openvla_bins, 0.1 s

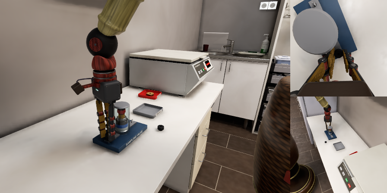R -117 116 589, -1 93 36, 61 29 -74, 23. Base. Camera 1112, 2 -94 -34

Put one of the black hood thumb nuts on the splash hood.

128 128 128 127 167 144 74 128 128 128
